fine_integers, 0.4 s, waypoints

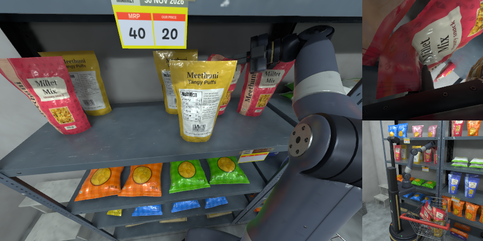R 562 113 1511, 26 92 -30, -43 -17 -88, 2. Base. Head 13 38. Camera 26 174 1616, 77 18 -61, 23 -97 0
56216,11307,151077,-17795,6047,745,183,0,0,0,2348,6566

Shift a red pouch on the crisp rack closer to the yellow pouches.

54928,12002,150997,-17763,6034,748,28,23,-19,-3,2324,6570
